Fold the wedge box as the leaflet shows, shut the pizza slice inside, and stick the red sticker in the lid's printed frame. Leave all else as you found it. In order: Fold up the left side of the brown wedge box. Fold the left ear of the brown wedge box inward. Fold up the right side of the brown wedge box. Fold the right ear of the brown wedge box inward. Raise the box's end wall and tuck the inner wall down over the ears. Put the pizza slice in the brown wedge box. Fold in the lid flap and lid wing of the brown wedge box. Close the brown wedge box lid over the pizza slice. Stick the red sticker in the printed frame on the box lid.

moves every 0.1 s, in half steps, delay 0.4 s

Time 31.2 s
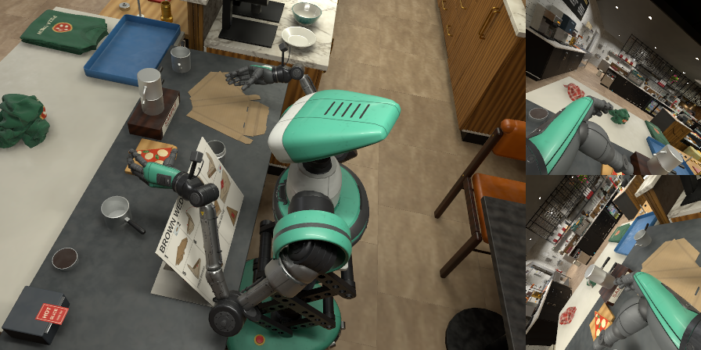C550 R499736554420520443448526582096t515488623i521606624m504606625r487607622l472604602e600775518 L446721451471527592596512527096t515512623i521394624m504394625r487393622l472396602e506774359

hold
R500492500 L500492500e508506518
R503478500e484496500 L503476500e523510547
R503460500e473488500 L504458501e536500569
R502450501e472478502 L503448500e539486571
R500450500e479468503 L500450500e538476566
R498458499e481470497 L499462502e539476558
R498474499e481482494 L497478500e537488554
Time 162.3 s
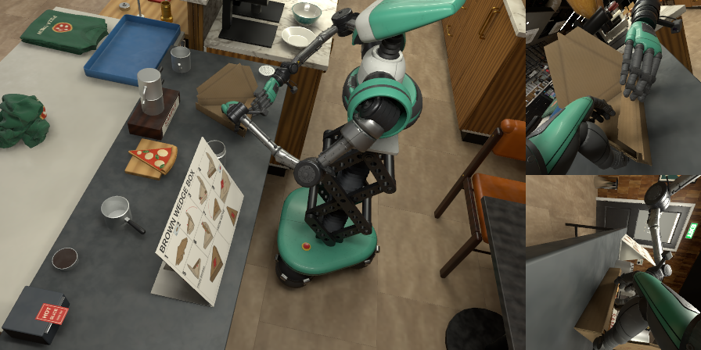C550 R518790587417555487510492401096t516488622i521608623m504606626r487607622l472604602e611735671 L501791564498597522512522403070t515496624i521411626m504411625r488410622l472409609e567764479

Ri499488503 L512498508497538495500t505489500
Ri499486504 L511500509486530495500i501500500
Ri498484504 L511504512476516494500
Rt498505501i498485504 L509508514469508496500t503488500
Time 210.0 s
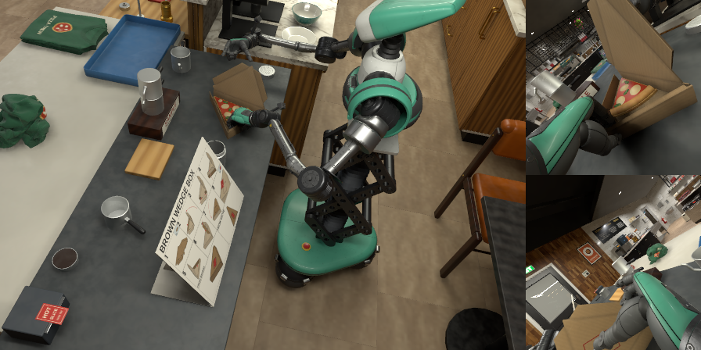C550 R497755619513503401403480487070t515488623i515604624m507543574r490540566l479539560e594756648 L506793560480597516576526441005t515465624i521446626m503444625r488441622l472437609e568754459

L521502521500466500500
L518500519497472500500
L512500511497484500500
hold
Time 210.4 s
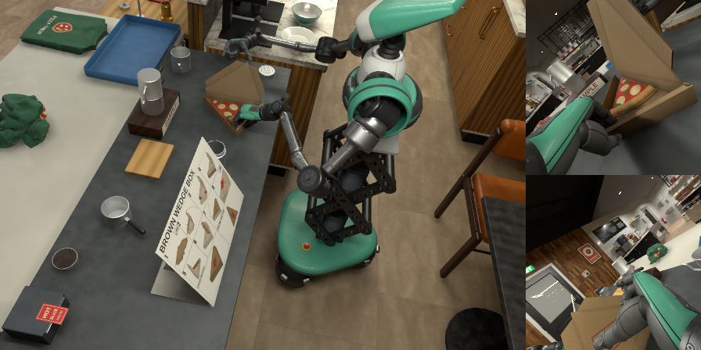C550 R497755619513503401403480487070t515488623i515604624m507543574r490540566l479539560e594756648 L511793564476597511589526463005t515465624i521446626m503444625r488441622l472437609e570762469

L500502500500498500500
hold
hold
hold
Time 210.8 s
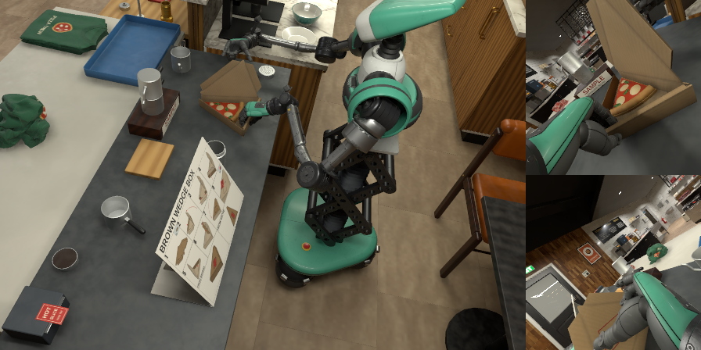C550 R497755619513503401403480487070t515488623i515604624m507543574r490540566l479539560e594756648 L514793567475597506594526478005t515465624i521446626m503444625r488441622l472437609e570766476

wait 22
Lt501489497i500508497m501504499
Lt500497499i500502499m500501499r500501500
Lt500501500i500499500m500499500r500499500l500499500
Lt500501500i499498500m500498500r500498500l500498500
Lt500502500i500498500m500498500r500497500l500497500
Lt500502500i500498500m500498500r500497500l500497500
Lt500506500i500492500m500494500r500494500l500494500
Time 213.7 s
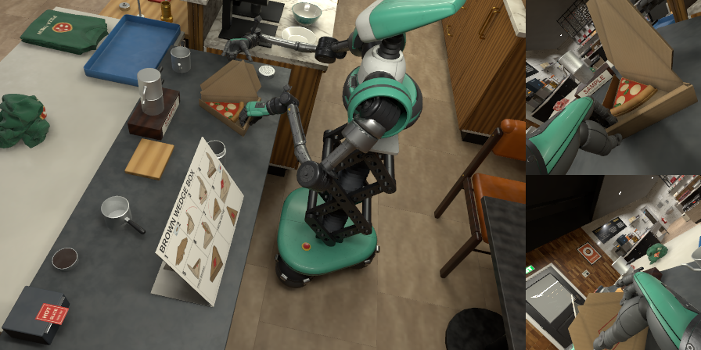C550 R497755619513503401403480487070t515488623i515604624m507543574r490540566l479539560e594756648 L514793567475597506594526478007t514466624i521445626m504443625r488441622l472437609e570766476

L500498500i500491500m500494500r500496500
Lt501503500i500493499r500498500l500498500
Lt501499500l500502500
Ll500503500
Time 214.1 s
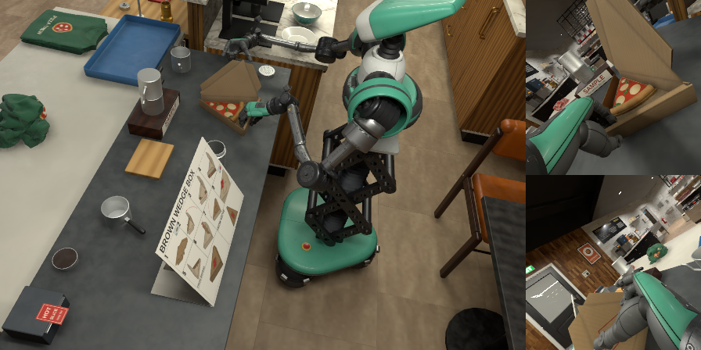C550 R497755619513503401403480487070t515488623i515604624m507543574r490540566l479539560e594756648 L514793567475597506594526478013t514469624i521442626m504440625r488437622l473433609e571766476

Lt500499500
L501496498
L504484498
L508466497
L513442498503500500500e487488497
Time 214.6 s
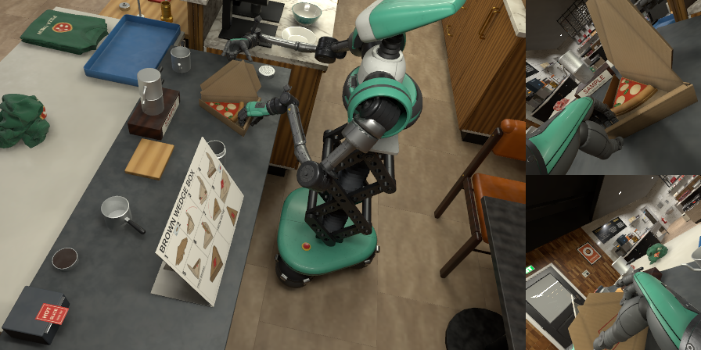C550 R497755619513503401403480487070t515488623i515604624m507543574r490540566l479539560e594756648 L514793567475597506594526478021t515471624i521435625m504435625r488435622l473432609e570766476

L510428498508500499500e486486495
L498428499521500497500e492490488
L486436501532500497500e502496480
L479446503538500496500e508498475
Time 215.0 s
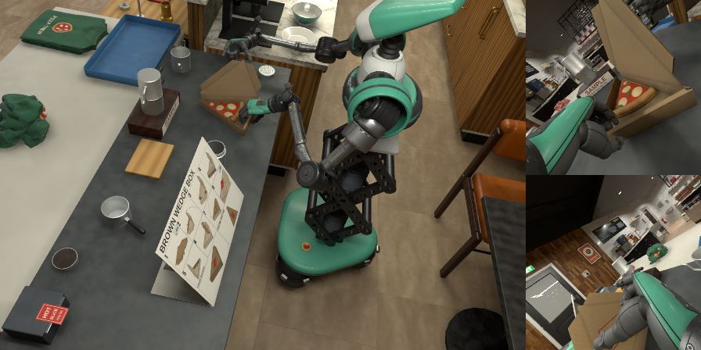C550 R497755619513503401403480487070t515488623i515604624m507543574r490540566l479539560e594756648 L515787567475597507594526479021t515471624i521435625m504435625r488435622l473432609e569765476

L476452503540500497500e511498475
L475458504541498496500e513500477
L475460504541498496500
L475460504540500497500
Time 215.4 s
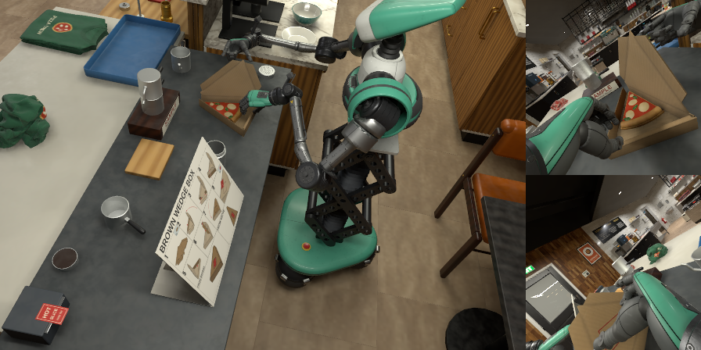C550 R497755619513503401403480487070t515488623i515604624m507543574r490540566l479539560e594756648 L514774568477594525595528484021t515471624i521435625m504435625r488435622l473432609e569763472

L475464504540500497500
L476468506540498497500
R501500498 L481474510541498496500
R504502493500502500500 L485480517541500496500
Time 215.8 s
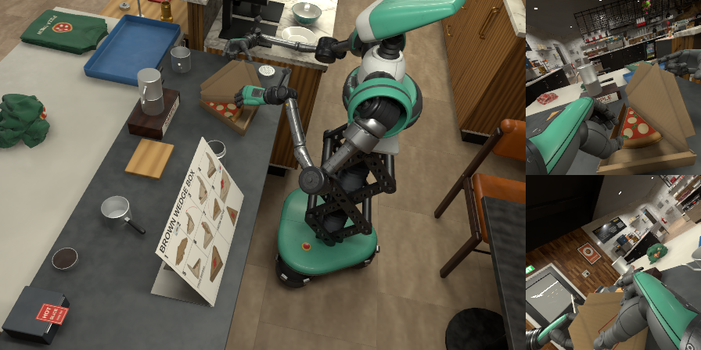C550 R497755619513503401403480487070t515488623i515604624m507543574r490540566l479539560e594756648 L509765570479584549595529492021t515471624i521435625m504435625r488435622l473432609e572763468

R509504487 L489486522538500496500
R512504484500504500500 L490492526538500496500
R512504484499504502500 L492498530540498497500
R510506482497504500500 L495506533541498496500
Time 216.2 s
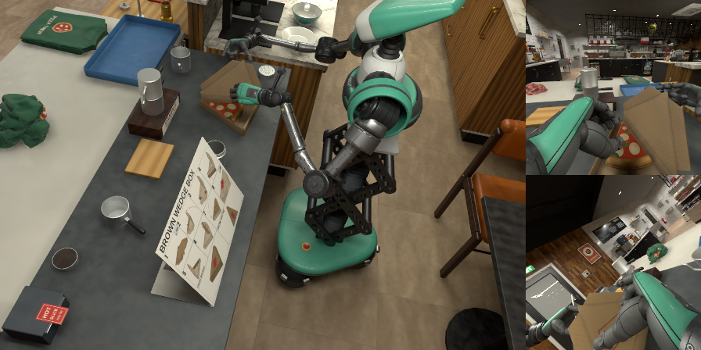C550 R497755618512503401403480487070t515488623i515604624m507543574r490540566l479539560e595757648 L505759572481568571596527500021t515471624i521435625m504435625r488435622l473432609e576766468

R510506482 L497508537541498496500e536530537
R510504482498504499500 L497508537541500496500
R509504484 L498508536537500498500
R506502490 L500506521523498499500
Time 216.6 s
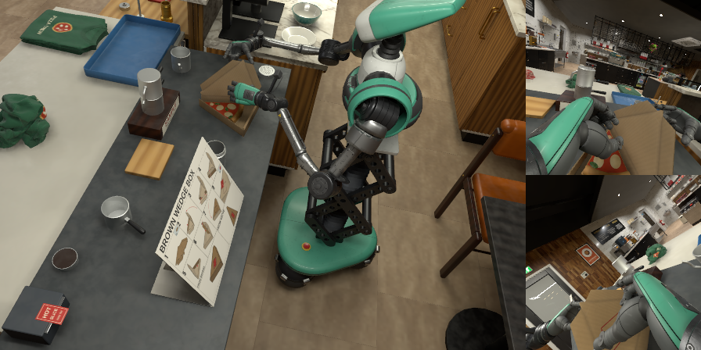C550 R499756615510503401403480490070t515488623i515604624m507543574r490540566l479539560e599760648 L503757579482547586597524507021t515471624i521435625m504435625r488435622l473432609e582771473

hold
L500500500
hold
hold
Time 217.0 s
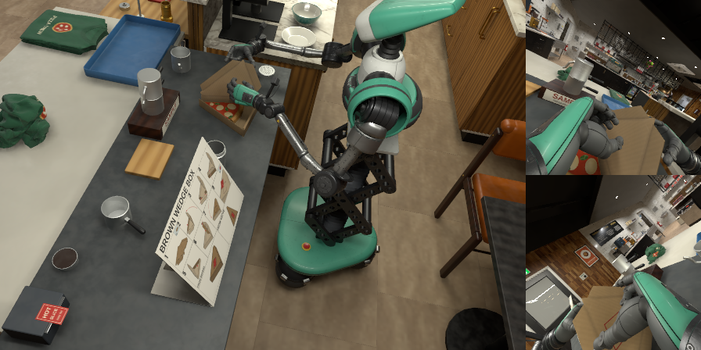C550 R501757612508502400402481492070t515488623i515604624m507543574r490540566l479539560e603762648 L502758586483526595597520512021t515471624i521435625m504435625r488435622l473432609e587776481

R500500500
hold
R501500498499500502500 L500498503t500498500i500501500m500502500r500502500l500501500
R501502487490500499500e501506493 L497498524500502500500t500497500m500501500l500502500
R502506470479500500500e502516480 L496496553t501490498i500504499m501503499
R502506459480498498500e504520474 L495496560498502499500t500499500i500499500m500501500
R502502459 L499498550i500501500
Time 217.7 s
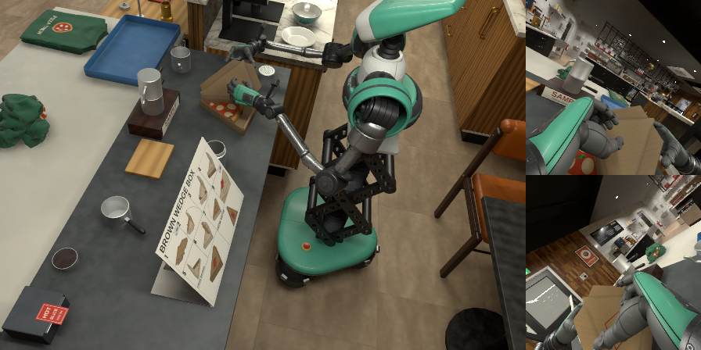C550 R501757612508502400402480492070t515488623i515604624m507543574r490540566l479539560e603762647 L502758586482526595597520513021t515471624i521435625m504436625r488435622l473433609e588776481

R502498462 L499500528
R503498463 L501500514
R502500467
R502500467i500501500 L502500504
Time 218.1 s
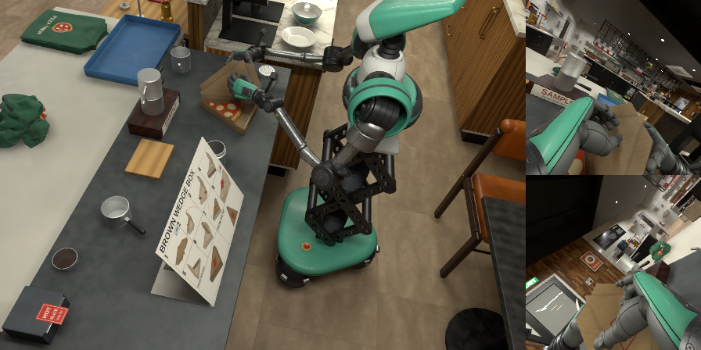C550 R501757605509491401402480493070t515488623i515604624m507543574r490540566l479539560e603765644 L501758596483526595597519512015t515467624i521436625m504437625r488437622l473434609e585776490

R502502467i501501500 Lt501502501
R502504467
R501506472 L501502511t501502500i501500501
R501506477
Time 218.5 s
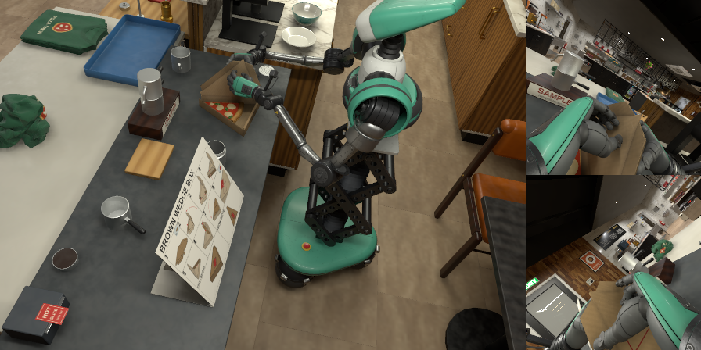C550 R502757600508491401402480493072t515487623i515605624m507543574r490540566l479539560e604766642 L501757597483526595597519512016t514468624i521437625m504437625r488437622l473434609e585776491

Rt498504501i499496501 Lt502502500
Rt498505502i499495502
Rt497506502i498494502
hold
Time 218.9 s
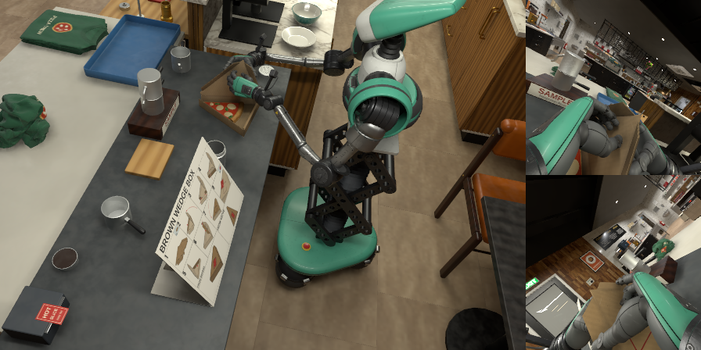C550 R502757597508491401402480494076t517485622i517609623m507543574r490540566l479539560e604767641 L501757596483526595597519512016t514469624i521438625m504437625r488437622l473434609e585776491

Rt497507502i498494502 Li500498501
Rt496507502i497494502
R502504486i497493502
R502504486t496507501 Li501497501
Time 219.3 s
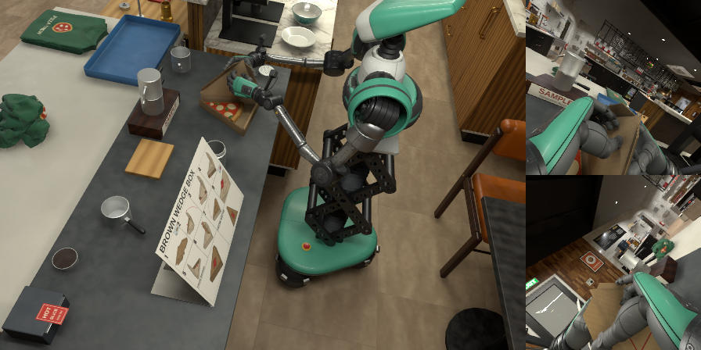C550 R501757597508491401402480494075t517485622i517608623m507543574r490540566l479539560e605767641 L501757597483526595597519513016t515470624i521439625m504437625r488437622l473434609e585777492

Ri498492502 Lt502500501
Rt497507501
Ri498491503
hold
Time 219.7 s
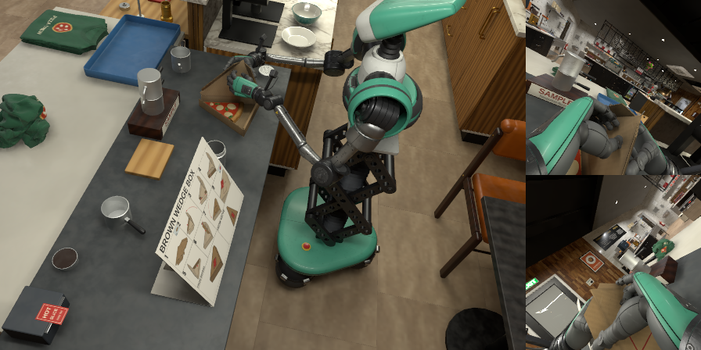C550 R502757597508490401402480494074t515487623i515608623m507543574r490540566l479539560e605767641 L501757597482526595597519513016t515469624i521439625m504437625r488437622l473434609e586777492

hold
Rt498503500i499490503
Lt501502500i500497500
Rt498503500
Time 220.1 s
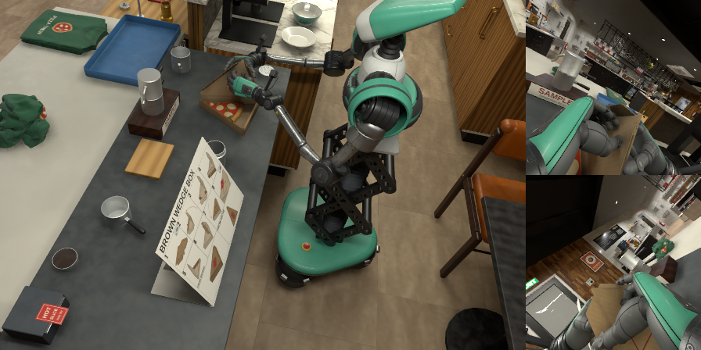C550 R502757597508491401402480494071t515489623i515608623m507543574r490540566l479539560e605767641 L501758597483526595597519512016t515468625i521438626m504437625r488437622l473434609e585777492

Rt497503500
R502504489500498500500t498504501 Lt501503501
Li500498501
Ri499491503
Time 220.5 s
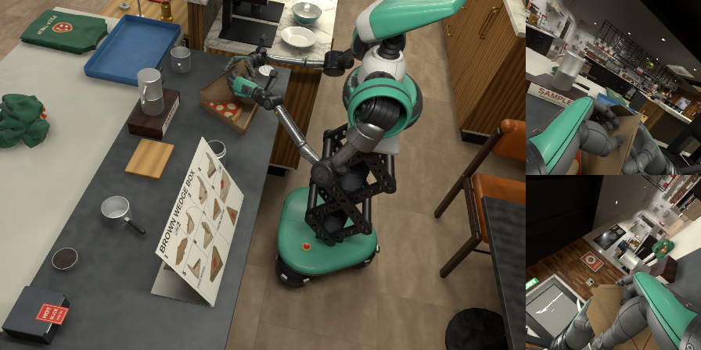C550 R502758597508491401402480494070t515489623i515606623m507543574r490540566l479539560e605767641 L501757597483526595597519512016t515468624i521437625m504437625r488437622l473434609e585777492

hold
Li500498501
Lt501504501
hold
Rt498504500
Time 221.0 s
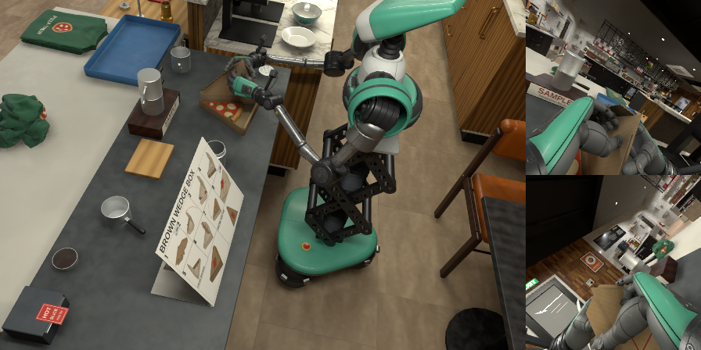C550 R502758597507490401402480495071t515489622i515606624m507543574r490540566l479539560e605767640 L501757597483526595597519512016t515468624i521437625m504437625r488437622l473434609e585777492

hold
Lt502504500
Rt499516504i500489503 Lt501498500i500502500m500504500r500504500l500503500
Rt499515504i500491503m500500498r500500498l500501499 Lt501491498i500504499m500503499l500504500
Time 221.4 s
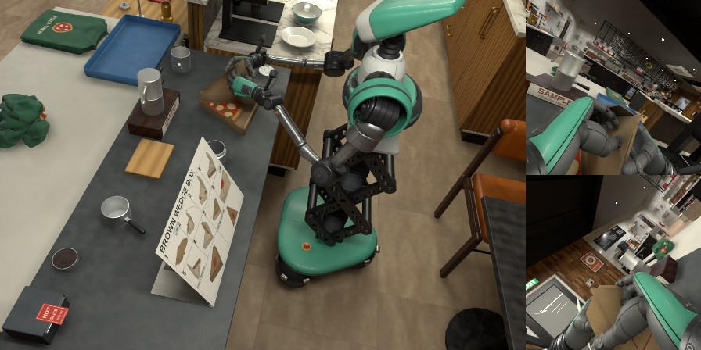C550 R501758597508490401402480494070t515489623i515605624m507543574r490540566l479539560e605767641 L501757597483526595597519512016t515468625i521438625m504437625r488437622l473434609e585777492

R502504489t500515503m500500497l500501498 L502502510t502479493i500510497m501505498
R501502487500496500500t501511502r500500497 Lt503470487i500516494m501507496
R501502487t501510501i500490502m500500498l501500498 Lt502479491i500514495m501505498
Rt500510502i499488503m500500498r500501498 Lt501491496i499509497m500503499
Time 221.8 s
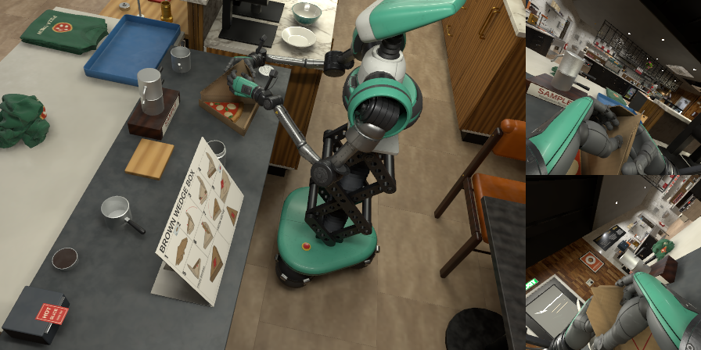C550 R502758597507490401402480495068t515491623i515604624m507543574r490540566l479539560e605767640 L501757597483526595597519512015t515469624i521438625m504439626r488438622l473436609e585777492

R502502491t500511501i499487503r500501498l500500498 Lt501495498m500501500
Rt499512501i499487503m500500498 Lt499516506i500498502m499496503
Rt499513501i499486503
R500500500500500500500t500515501i500483503r500500499 L500500500500500500500i501498502m500497502
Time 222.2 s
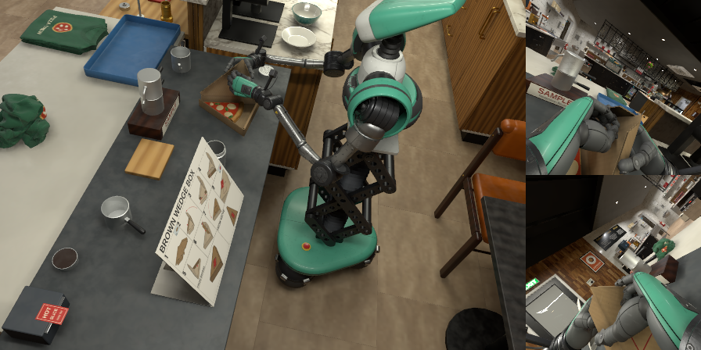C550 R501758596508490401402480494063t516495624i516603625m507543571r490540563l479540557e604768640 L501758597483526595597519513000t516450618i521443624m505445623r488441622l473438609e585777492

Rt500516501i500481503m500500499l501501499 Li501497501m500499500
Rt500517501i500481503m500500498r500500498
Rt500518501i500480503
Rt499519500i500479503r500501499l500500499
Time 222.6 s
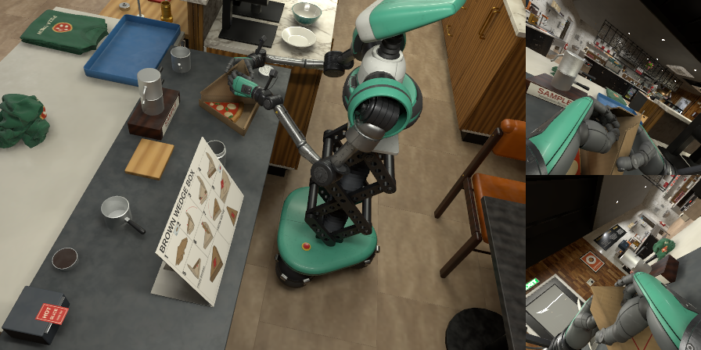C550 R502758596508490401402480494059t516498625i515601625m507544569r490541561l478540556e605768640 L501757597483526595597519512005t515462624i521443625m504441626r488441622l473438609e586777492

Rt499519500i500478502r500501499 Li500498501
Rt499520500i500477502m500501499l500500499
Rt500520500i501476502
Rt500521499i501477501m500501499r500500499 Li500497501
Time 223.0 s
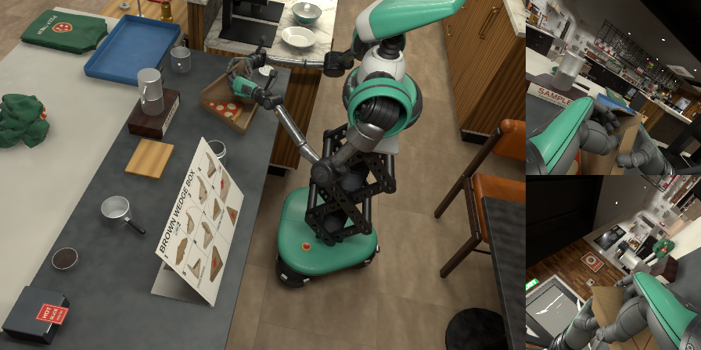C550 R501758596508490401402480494054t516502625i515598626m507544567r490541560l479541555e605768640 L501758597483526595597519513009t515466625i521441625m504441625r488441622l473438609e586777492

Rt500523499i501476501m500500499l500501499
R500500500
R500500503498496499500t499524499i500474501m500500498r499501499 L502500501497500500500i500497500
L503500500496500499500
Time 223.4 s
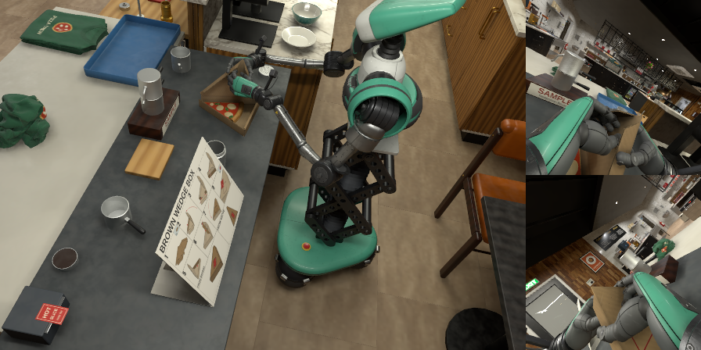C550 R501758596508490401402480494051t516503625i515595627m507544566r490542559l479541554e605768640 L501757597483526595597519513009t515466625i521442626m504441625r488441622l473438609e585777492

R500502506498496499500t500526498i501472500r500501498l500500499 L504500490
Rt500527498i501471500m500500499 L503498476t501501500
R502500504t500528498i501470500 L502498459
L504498445i500502500
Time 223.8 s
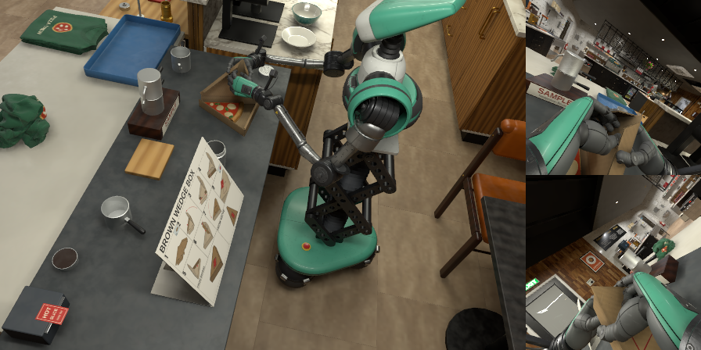C550 R501758596509489401402481493049t516505625i515594627m507544565r490542558l478541553e604767640 L501758597483527595597520512009t515465624i521441626m504441625r488441622l473438609e585777492

R502498504 L505498427
L507498416
R500496503 L507496407
R502494501 L506496417e511474414
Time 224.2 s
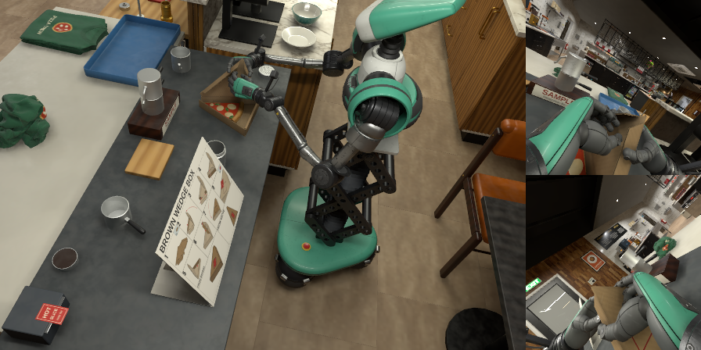C550 R502758597510489401402481492045t516508625i516591627m507545564r490543557l478541552e604767640 L502757592483528594597519512011t515466624i521439626m504441625r488441622l473438609e586776485

R502494501 L503496452e505480446
R500502503t498525495i501473495m500501499r499500499l500500499 L500498484e499492480
R497504503i501473495 Le500498497
R500502503 L497502503
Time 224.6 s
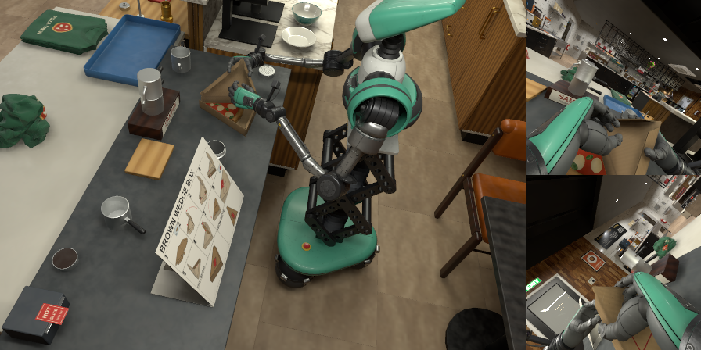C550 R502757597510489401402481492041t517510625i516588628m507545564r490543557l478541552e604767641 L503757575482528594597519512010t515466624i521441626m504441625r488441622l473438609e590773469

R500498500i500480496
Rt498519496i501483497
hold
Rt499519496i501481497
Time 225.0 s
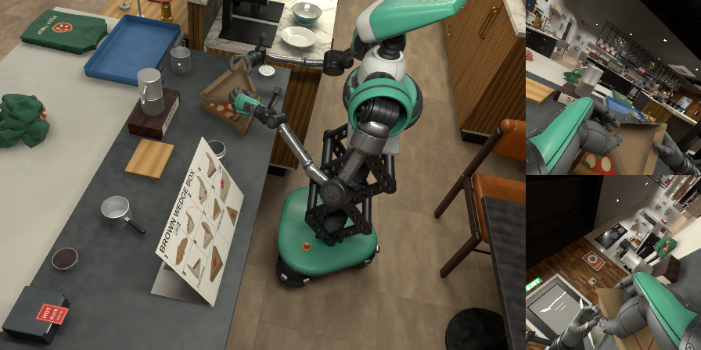C550 R502756598510489401402481492029t518518624i517578627m507545563r490543556l478541551e604767641 L504757571483528594597519512010t515466624i521441626m504441625r488441622l473438609e590771466

R500500503t500531492i502469491
hold
hold
Rt500528493i501476494
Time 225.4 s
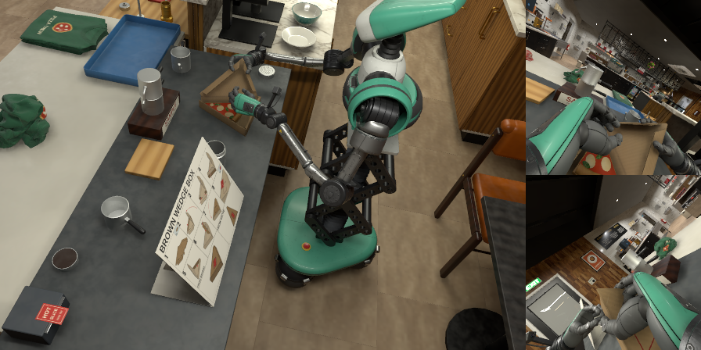C550 R502756597510489401402481492027t517519623i517578626m507546563r489543556l478541551e604767641 L504757571483528594597519512010t515466624i521441626m504441625r488441622l473438609e590771466

Rt500527493i501478494
Rt500526494i501479495 L501502498497500503500t500503500i500497500m500497500r500497500l500497500
Rt500525494 L508510488487500512500t500505500i500495500m500494500r500494500l500494500
Ri501480496 L514518478479502521500i500495500
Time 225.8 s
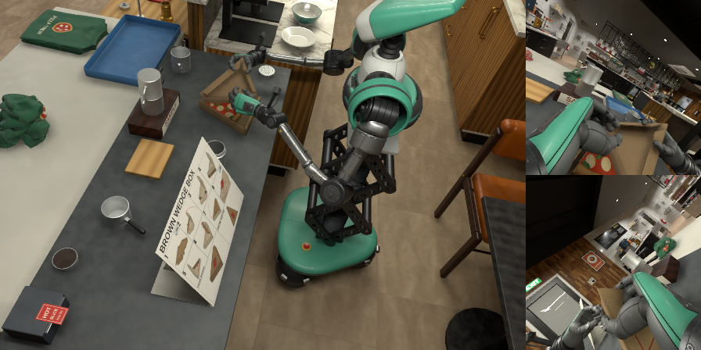C550 R502755598510489401402481492024t517521623i517574625m507546563r489543556l478541551e604766641 L504757571483528594597519512010t515466624i521441626m504441625r488441622l473438609e590771466

Rt500524495i501481496 L517524472473502527500m500497500
Rt500523495 L517524472472502529500
L517524472471502527500
L515522474472502526500
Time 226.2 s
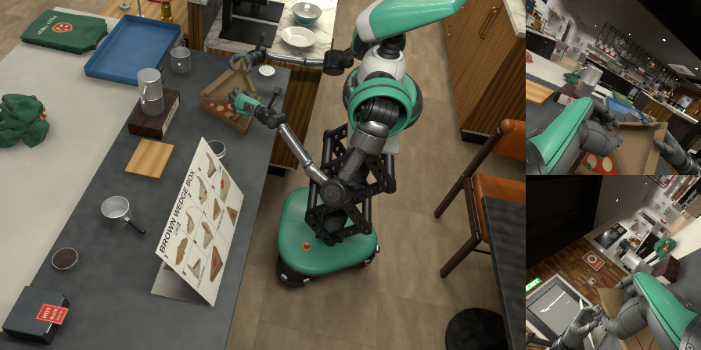C550 R502755598510489401402481492024t517521623i517574625m507546563r489543556l478541551e604766641 L505758569481532593596525511017t515469624i521438626m504437625r488437622l473434609e591771463

L515526474472502526500
L518526473473502527500
L518526473472502529500
L518526473471502527500
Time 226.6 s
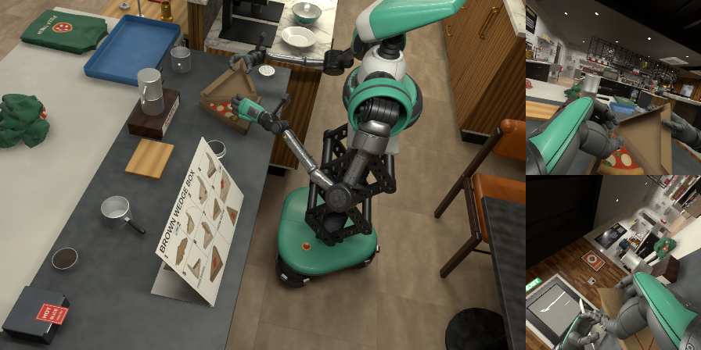C550 R502755598510489401402481492024t517521623i517575625m507546563r489543556l478541551e604766641 L508764563475546585590544503020t515471624i521436626m504435625r488435622l473432609e595768457

L517524475471502527500
L518526476472504526500
L517528480472504526500
L515528486473502527500
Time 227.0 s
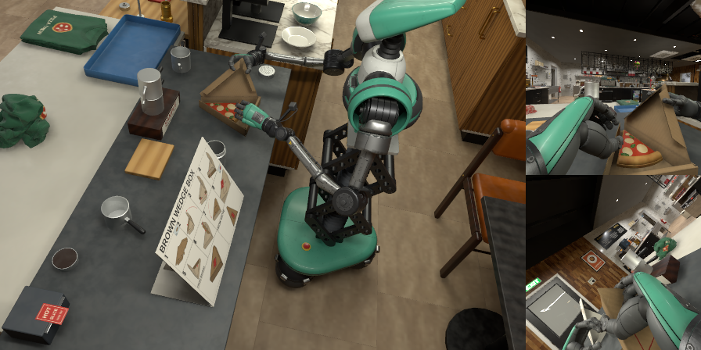C550 R502755598510489401402481492024t517521623i517575625m507546563r489543556l478541551e604766641 L511769557466556575580560492020t515471624i521435626m504435625r488435622l473432609e600766453

L510530498472502529500
L509536511471502527500
L506540524472502526500
L503536530476502524500
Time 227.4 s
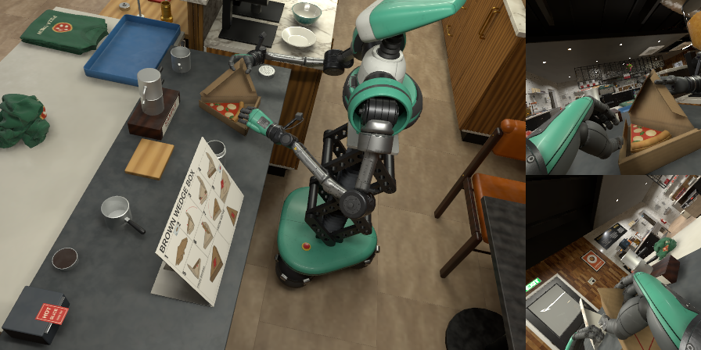C550 R502755598510489401402481492024t517521623i517575625m507546563r489543556l478541551e604766641 L514775553456563564567570477020t515471624i521435626m504435625r488435622l473432609e606765450

Rt500524495 L500522521484500515500
L501508508
hold
hold
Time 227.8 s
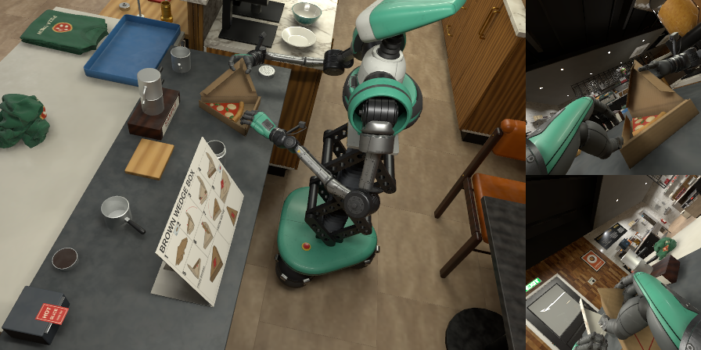C550 R502755598510489401402481492024t517521623i517575625m507546563r489543556l478541551e604766641 L515782555444565552553576462020t515471624i521435626m504435625r488435622l473432609e609770456

L500500500
L500512503500498500500
L500526506500496500500
L502530504
